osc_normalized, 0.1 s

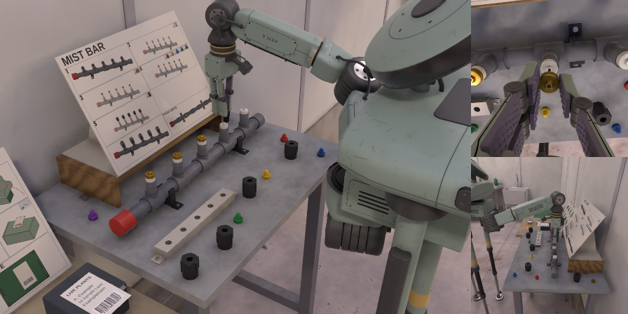R 697 -240 156, 0 0 -100, -10 -100 0, 20. Base. Camera -32 819 798, 46 -71 -53, -84 -55 0

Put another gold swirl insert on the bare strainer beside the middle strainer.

[-0.002, 0.002, -0.022, 0.000, 0.000, 0.000, 0.83, 0.000, 0.000, 0.000]
